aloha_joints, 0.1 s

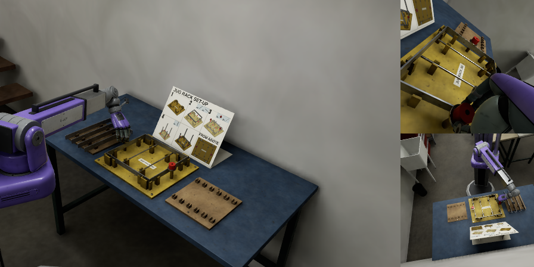R joints -42 80 154 -31 -100 123, 550 312 77, 1 0 -100, 15 -99 0, 24, tips 17 28 122, 21 68 123, 4 66 123, -13 61 119, -28 63 108. Torso joints 698. Base. Camera -5 -1280 1105, 46 73 -50, 87 -49 9
[-0.731, 1.401, 0.154, -0.542, -1.751, 2.147, 0.26, 0.017, 0.028, 0.122, 0.021, 0.068, 0.123, 0.004, 0.066, 0.123, -0.013, 0.061, 0.119, -0.028, 0.063, 0.108, 0.698, 0.000, 0.000, 0.000]

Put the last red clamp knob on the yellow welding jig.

[-0.683, 1.409, 0.197, -0.366, -1.943, 2.518, 0.10, 0.018, 0.045, 0.116, 0.021, 0.055, 0.120, 0.005, 0.058, 0.120, -0.013, 0.061, 0.119, -0.028, 0.063, 0.108, 0.697, 0.000, 0.000, 0.000]
